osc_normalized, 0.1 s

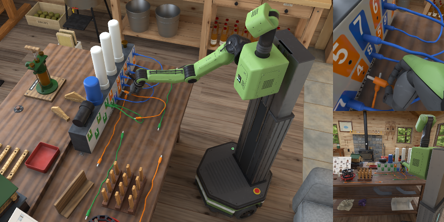R 606 -417 838, 57 10 -81, -51 -73 -45, 0, tips 17 38 106, 19 54 108, 6 45 62, -10 43 55. Base. Camera 853 977 2345, -21 -61 -76, -94 33 0

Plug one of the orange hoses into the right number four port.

[0.012, -0.010, -0.044, 0.000, 0.000, 0.000, 1.00, 0.000, 0.000, 0.000, 0.000, 0.000, 0.000, 0.000, 0.000, 0.000, 0.000, 0.000, 0.000, 0.000, 0.000, 0.000]
